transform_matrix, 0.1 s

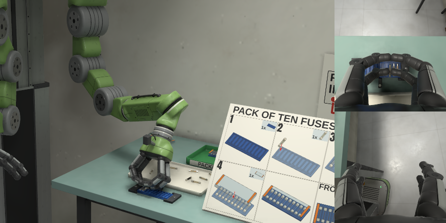R 321 -320 56, 53 20 -82, 15 -98 -13, 126, tips 18 -74 147, 18 74 147, -18 74 147, -18 -74 147. L 543 0 18, 8 -54 -84, -99 -16 1, 0, tips 18 8 130, 18 -5 130, -18 -9 131, -18 8 130. Base. Camera 1387 -953 590, -61 75 -26, 77 64 4
right matrix: 0.832 0.154 0.533 0.321 0.056 -0.979 0.196 -0.320 0.552 -0.134 -0.823 0.056; gripper: 0.126; thumb: 0.018 -0.074 0.147; index: 0.018 0.074 0.147; middle: -0.018 0.074 0.147; ring: -0.018 -0.074 0.147
left matrix: 0.134 -0.988 0.079 0.543 -0.830 -0.155 -0.536 0.000 0.541 0.006 -0.841 0.018; gripper: 0.000; thumb: 0.018 0.008 0.130; index: 0.018 -0.005 0.130; middle: -0.018 -0.009 0.131; ring: -0.018 0.008 0.130
base: 0.000 0.000 0.000

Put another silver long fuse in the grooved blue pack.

right matrix: 0.832 0.154 0.533 0.321 0.056 -0.979 0.196 -0.320 0.552 -0.133 -0.823 0.056
left matrix: 0.134 -0.988 0.079 0.543 -0.830 -0.156 -0.535 0.001 0.541 0.007 -0.841 0.017; thumb: 0.018 0.011 0.130; index: 0.018 -0.009 0.130; middle: -0.018 -0.010 0.130; ring: -0.018 0.009 0.130
